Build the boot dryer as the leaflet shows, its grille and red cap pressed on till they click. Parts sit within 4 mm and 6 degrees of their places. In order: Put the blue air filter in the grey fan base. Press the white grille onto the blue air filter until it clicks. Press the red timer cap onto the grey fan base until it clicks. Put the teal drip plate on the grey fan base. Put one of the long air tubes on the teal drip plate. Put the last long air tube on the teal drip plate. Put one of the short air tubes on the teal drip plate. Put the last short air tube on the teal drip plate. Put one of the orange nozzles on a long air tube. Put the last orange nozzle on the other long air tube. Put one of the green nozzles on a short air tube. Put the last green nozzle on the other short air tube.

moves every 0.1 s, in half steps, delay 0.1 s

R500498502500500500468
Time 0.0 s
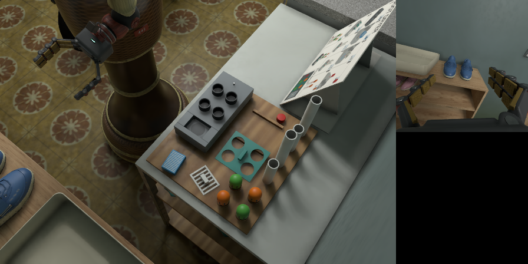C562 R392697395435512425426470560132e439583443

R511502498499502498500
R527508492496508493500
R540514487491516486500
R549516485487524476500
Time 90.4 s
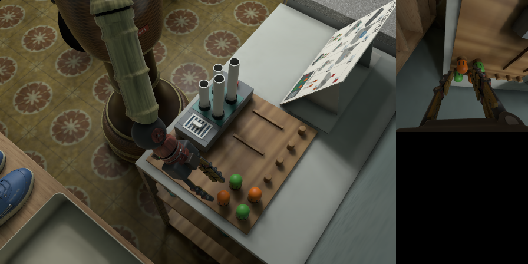C562 R497745334553582479537500593049e439612421

R526548496
R533548491
R528542492
R520524494500500500482
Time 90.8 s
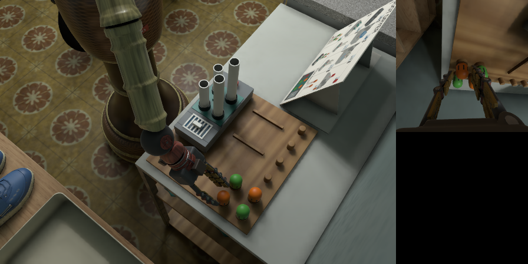C562 R502754333552583479537500593049e443622418

R508508500
R501500502
R499498504498502500500
hold
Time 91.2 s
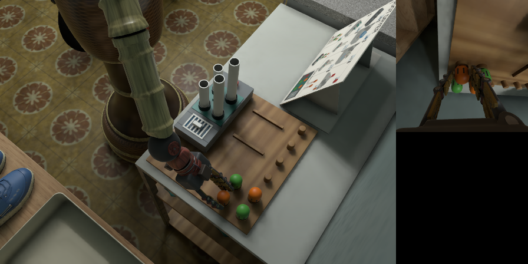C562 R504757332552583479537500593049e443624418

hold
hold
hold
R499496504
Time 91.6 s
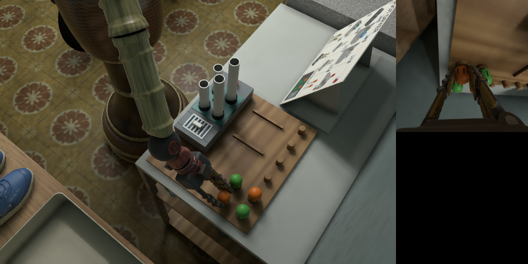C562 R504757332552583479537501593038e444624418

hold
R499496504500500500490
hold
R501492504
R501474504
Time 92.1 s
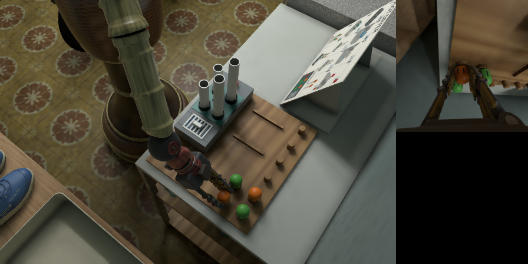C562 R504757332552583479537500593037e444624418

R501448504
R499416512
R498396524
R500392543
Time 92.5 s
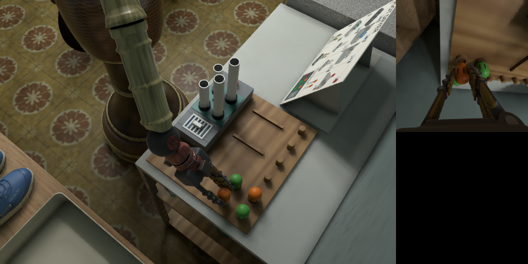C562 R504746333552582478538501593037e443611422

R500398562
R501406576
R502408581
R501412582
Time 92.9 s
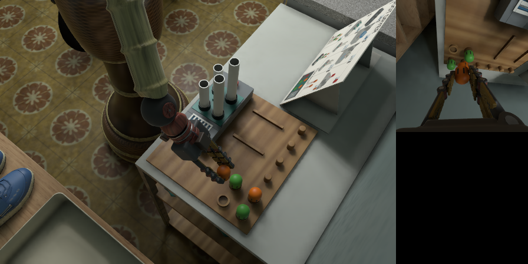C562 R504726345552582478538501593037e441591434

R499412584
R499412586
R499414586
R499416586
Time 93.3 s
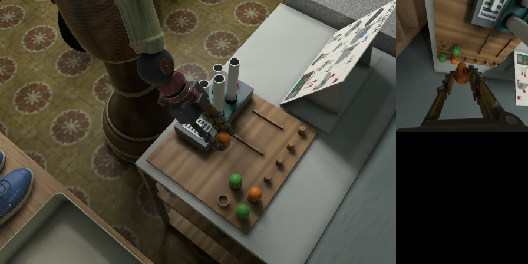C562 R504708361552582478538501593037e438574449

R500418588
R500420590
R499426592
R498440596
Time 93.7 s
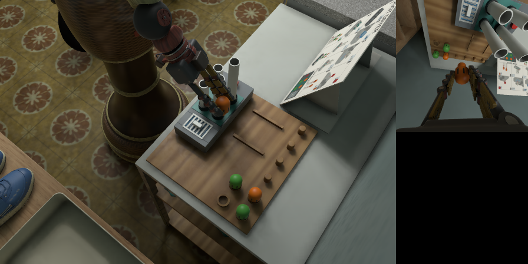C562 R503692379552582478538501593037e433560466

R498458598
R498492588
R498520569
R498536543
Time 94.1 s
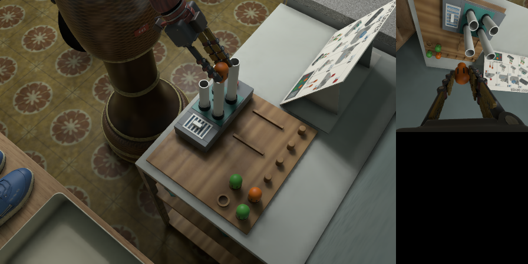C562 R503686397552582478538501593037e430555479

R498532518
R497520505
hold
R495498503
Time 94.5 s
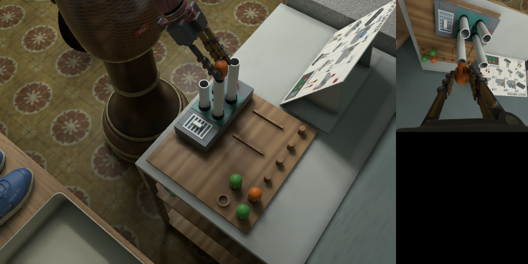C562 R503692401552583479537500593037e430558479

hold
hold
hold
hold
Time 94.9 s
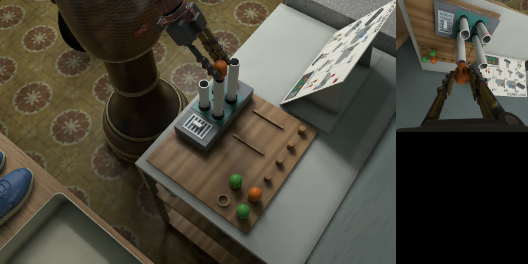C562 R503692401552583479537501593037e430558479

hold
hold
R496496499
hold
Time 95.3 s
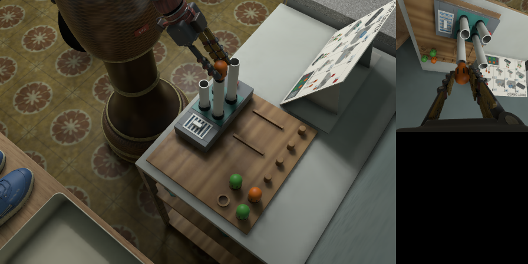C562 R503692401552583479537500593037e430558479

R496498499
hold
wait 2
R496498501
R496502501502500500500
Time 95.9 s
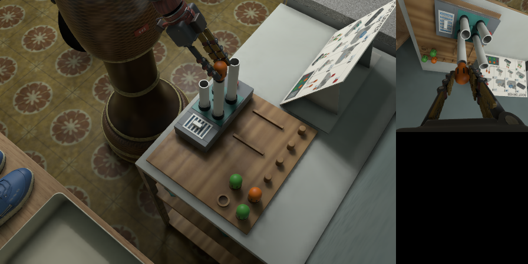C562 R503692401552583479537500593037e430558479

R496506501
R496512501
R496518501
R497522503
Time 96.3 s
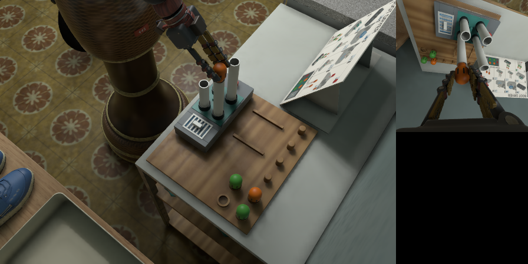C562 R503695401552583479537500593037e431559477

R497520503
R498514501
R498508501
hold
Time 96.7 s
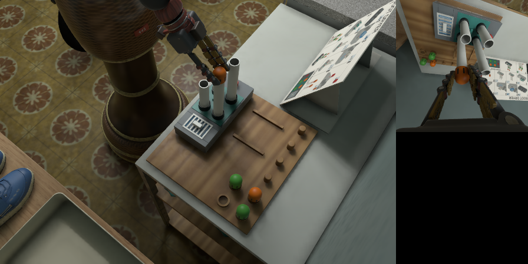C562 R503699401552583479537500593037e432562476

hold
hold
R498500501502500500512
R498498501
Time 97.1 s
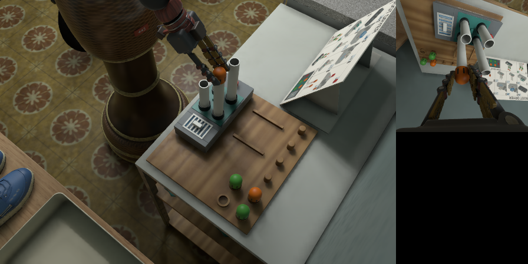C562 R503699401552583479537500593037e432562476

hold
hold
hold
hold
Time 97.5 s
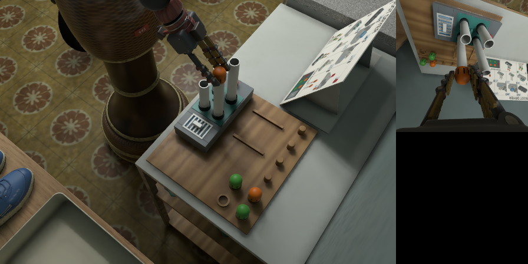C562 R503699401552583480537499593049e432562476

hold
hold
R498476501
R498452500
R499428496
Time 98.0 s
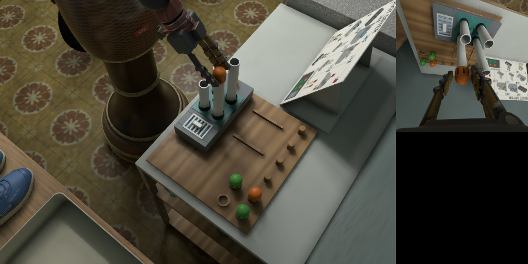C562 R503696401552583480537499593049e431559477

R501424488
R509440463500502500500
R514468438500504500500
R519506416500508498500
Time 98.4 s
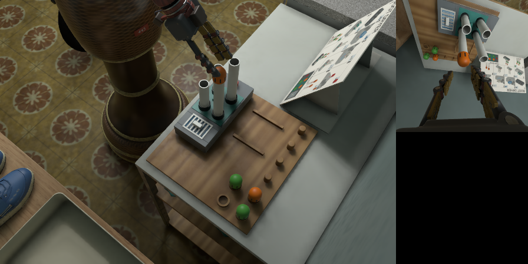C562 R504683396552583479538500592049e431554476

R521534408499510498500
R520558414499510498500
R516570422498510500500
R514578429498512500500
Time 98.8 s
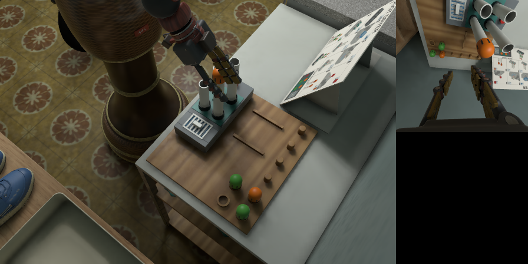C562 R509692378551583476544499590049e438564461

R514580431497512497500
R513584433497512497500
R511586435497512497500
R513586435496514499500
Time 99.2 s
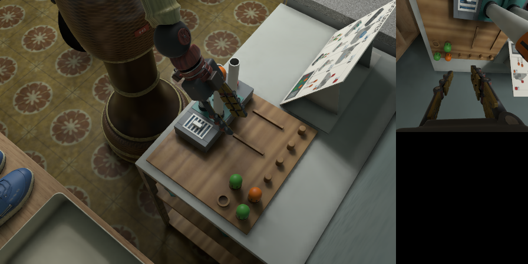C562 R512710363549582472551499586049e444579448

R515586436496512499500
R517586434496512499500
R519586437499512498500
R522582441499510498500
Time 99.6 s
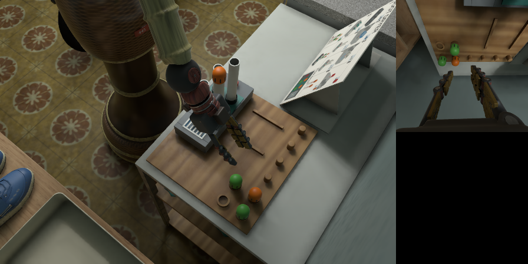C562 R516729349547582467558500582049e450597437

R524574450496506499500
R520554468496504499500
R514532483
R508512494
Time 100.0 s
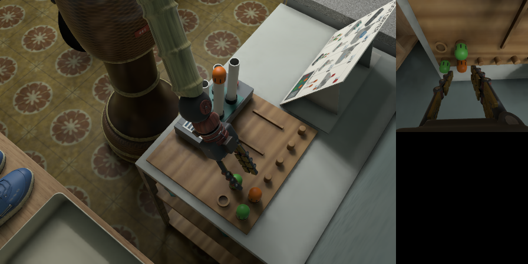C562 R520743340546582465561500579049e454611431

hold
hold
hold
R500498502
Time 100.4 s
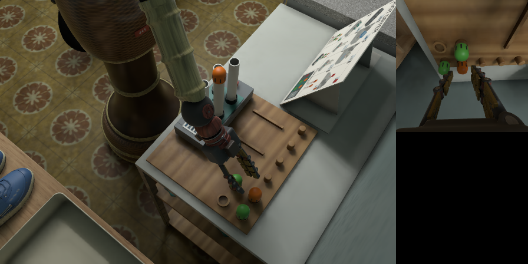C562 R521744339546581464561500579049e454612431

hold
hold
hold
hold
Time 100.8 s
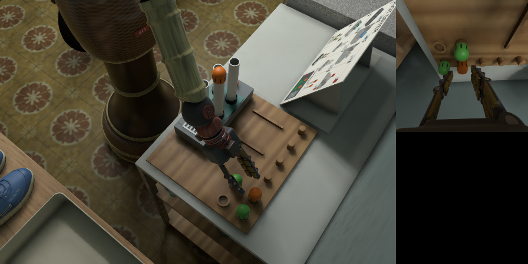C562 R521744339546581464561500579049e454612431

hold
hold
R499496506
hold
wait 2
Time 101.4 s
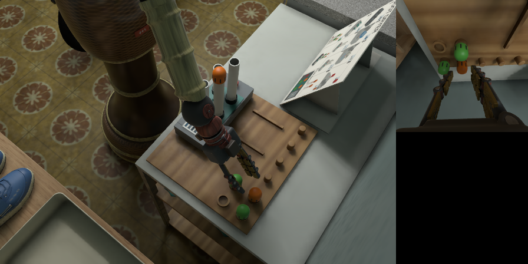C562 R521744340546581464561500579049e454612431

R505512497
R514530491
R524548483
R529550480
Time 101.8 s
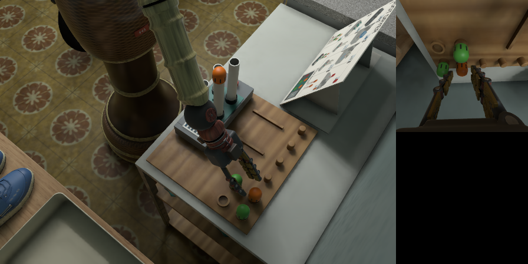C562 R524750338546581465561500579049e457618429

R524540483
R516524491498500500482
R507508497
R500500502
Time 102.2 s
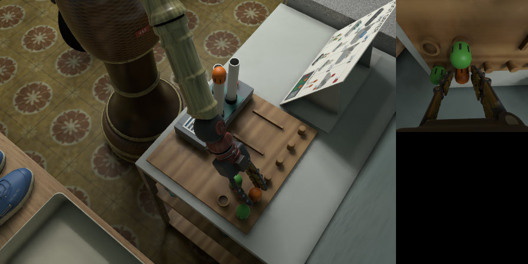C562 R528757335546581464561500579049e459626426

hold
R498498501
hold
hold
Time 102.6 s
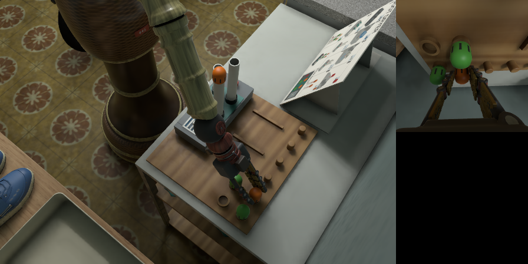C562 R528757334546581464561501579038e459626426

hold
hold
R499476504500500500490
R499450506
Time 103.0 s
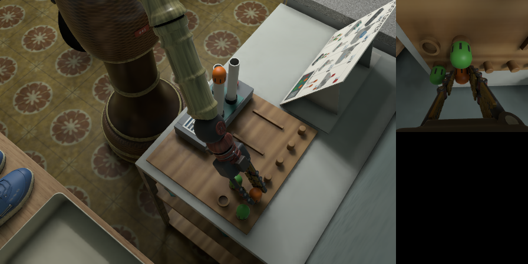C562 R528757334546581464561500579037e459625426

R497416512
R494400527
R489398547
R487408567502500500500
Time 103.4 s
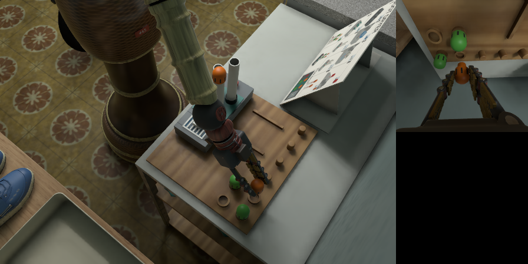C562 R527736340546581464561501579037e457608432

R485416581
R486418587
R485422589
R483424591
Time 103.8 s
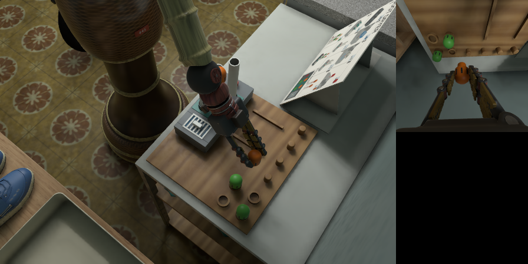C562 R525720357546581463561501579037e453591445

R483424591
R483424592
R483424592
R483424592
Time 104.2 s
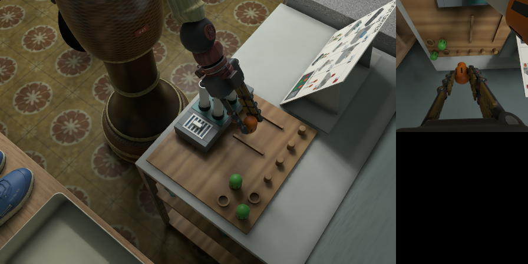C562 R522706373546581463561501579037e447575461

R483426592
R483428592
R482432594
R482436596
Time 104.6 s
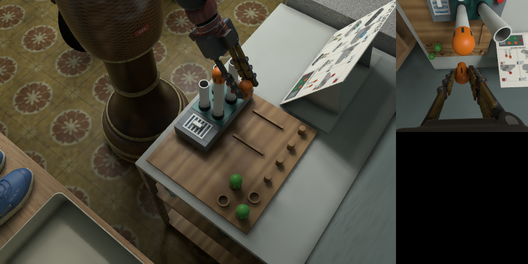C562 R519691391546581463561501579037e440561476

R481450600
R481468600e474460558
R482498586
R487526567
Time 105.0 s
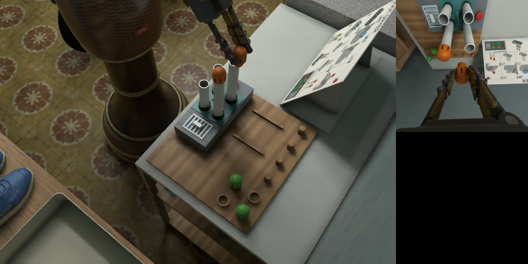C562 R516684411546581463561501579037e433553490

R491540539
R494534517
R497520505
hold
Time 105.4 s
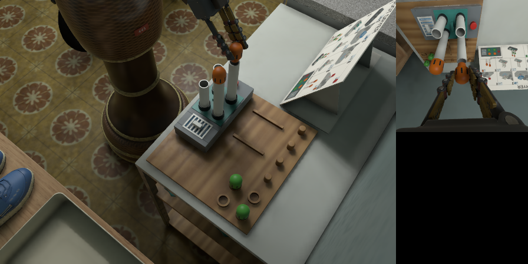C562 R515692416546581464561500579037e431559492

hold
hold
R496498501
hold
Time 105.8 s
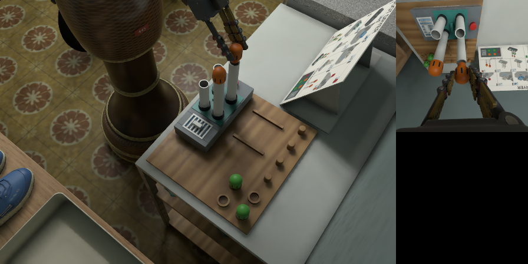C562 R515692416546581464561500579037e431559492

hold
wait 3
R494496499
hold
hold
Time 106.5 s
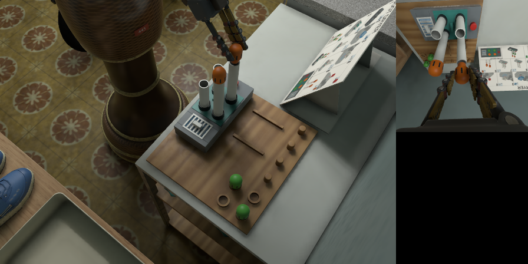C562 R515692416546581464561500579037e431559492

hold
R498500500
R500502500500498500500
R498506500
R498510501
